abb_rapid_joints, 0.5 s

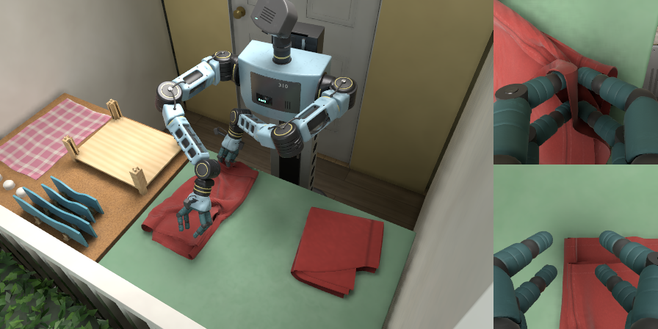R joints 96 22 -115 86 -127 57 -4, 640 -91 117, 65 -4 -76, -5 -100 0, 41, tips 19 -28 131, 19 29 131, -19 27 131, -19 -27 130. L joints 84 -17 -112 106 -126 75 -50, 257 -168 44, 34 -22 -91, -94 1 -35, 0, tips 19 7 128, 19 -7 129, -19 -6 129, -19 7 129. Torso joints 673. Base. Camera 1221 473 1282, -59 -33 -74, -43 90 -6
T_ROB_R: MoveAbsJ [95.9,22.4,-114.7,86.2,-126.9,57.0,-4.5], vmax, fine, tool0;
T_ROB_R: g_MoveTo 40.7;
T_ROB_R: Set_thumb [18.6,-28.1,130.6];
T_ROB_R: Set_index [18.6,28.8,130.8];
T_ROB_R: Set_middle [-18.6,27.3,130.6];
T_ROB_R: Set_ring [-18.6,-27.0,130.4];
T_ROB_L: MoveAbsJ [84.3,-16.8,-112.2,105.8,-126.5,74.7,-49.9], vmax, fine, tool0;
T_ROB_L: g_MoveTo 0.0;
T_ROB_L: Set_thumb [19.1,7.4,128.0];
T_ROB_L: Set_index [18.6,-7.0,129.4];
T_ROB_L: Set_middle [-18.6,-5.8,128.7];
T_ROB_L: Set_ring [-18.6,6.9,129.2];
Set_torso [673.2];
Set_base [0.0,0.0,0.0];

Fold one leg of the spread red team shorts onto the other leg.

T_ROB_R: MoveAbsJ [94.4,21.2,-114.9,84.5,-127.8,56.1,-4.1], vmax, fine, tool0;
T_ROB_R: g_MoveTo 44.9;
T_ROB_R: Set_thumb [18.6,-30.6,130.6];
T_ROB_R: Set_index [18.6,30.0,131.3];
T_ROB_R: Set_middle [-18.6,30.3,130.7];
T_ROB_R: Set_ring [-18.6,-31.0,130.4];
T_ROB_L: MoveAbsJ [84.3,-16.8,-112.2,105.8,-126.5,74.6,-49.9], vmax, fine, tool0;
T_ROB_L: Set_thumb [18.5,-9.6,118.7];
T_ROB_L: Set_index [18.6,21.0,110.4];
T_ROB_L: Set_middle [-18.6,21.1,109.8];
T_ROB_L: Set_ring [-18.6,-21.0,110.6];
Set_base [0.0,0.1,0.0];
